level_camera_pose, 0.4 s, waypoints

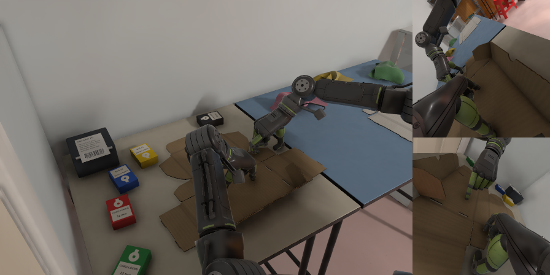R 163 616 764, -9 100 -3, -93 -9 -37, 31, tips 15 15 108, 16 79 109, 6 43 75, -10 40 66, -21 39 59. L 66 602 612, -6 99 11, -84 1 -55, 69, tips 14 13 123, 14 -98 126, 7 -45 63, -10 -43 56, -22 -41 51. Base. Camera 616, -2 59 81, 100 3 0
R541654441491600497407491463031t500500500i500500500m500500500r500500500l500500500 L517651403494599511416501445069t500500500i500500500m500500500r500500500l500500500 B500500500

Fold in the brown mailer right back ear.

R537655439491600497407491463034t500498501 L516655403494599509417500444054t501486504i501507501l500499501
